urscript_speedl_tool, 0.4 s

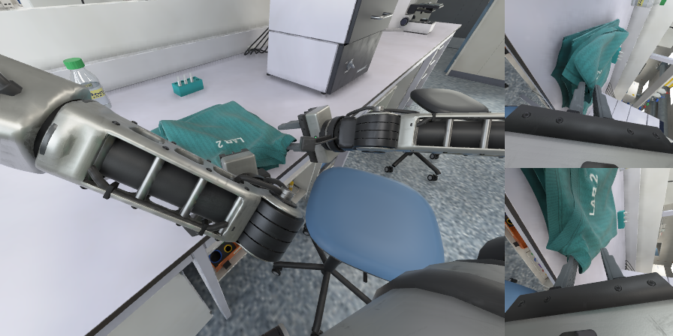R 88 297 414, -58 50 65, -35 -87 35, 44. L -44 290 287, -29 45 84, -17 -89 42, 16. Base. Head -24 45. Camera 389, 0 70 71, 100 0 0

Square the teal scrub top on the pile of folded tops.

speedl(in_tool([0.000, 0.000, 0.003, -0.01, -0.01, -0.01]), a=5) # right
rq_move(163) # right
speedl(in_tool([0.002, 0.004, 0.007, 0.00, 0.00, 0.00]), a=5) # left
rq_move(218) # left
set_base([0.000, 0.000, 0.000])
set_head([0.00, 0.00])
